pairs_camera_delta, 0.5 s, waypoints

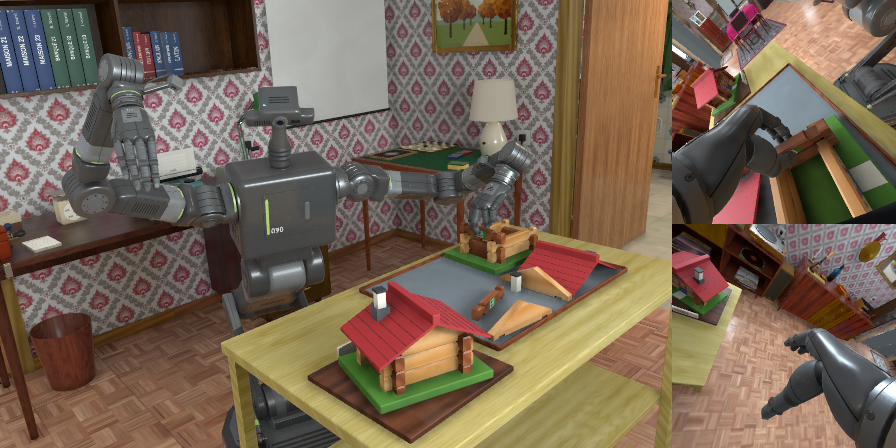R -367 -93 1145, 7 95 31, 38 26 -89, 96, tips 15 -12 123, 21 106 124, 4 106 125, -13 107 122, -28 104 102. L 406 18 1620, 3 95 32, 82 -20 54, 13, tips 15 -31 124, 24 -59 126, 6 -59 125, -10 -43 56, -22 -42 51. Base. Camera 1445, -7 -95 -31

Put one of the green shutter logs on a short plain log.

R: position x=+0 y=+0 z=+0 rotation rx=-0.1 ry=+0.0 rz=-0.2 | L: position x=+1 y=+11 z=+4 rotation rx=+0.1 ry=+0.1 rz=-0.3 grip=-13 thumb thumb_x=+1 thumb_y=-12 thumb_z=-4 index index_x=-1 index_y=+7 index_z=-2 middle middle_x=+0 middle_y=+7 middle_z=-3 ring ring_x=+0 ring_y=+0 ring_z=+0 little little_x=+1 little_y=+1 little_z=+1 | base forward=+0 left=+0 turn_left=+0.0
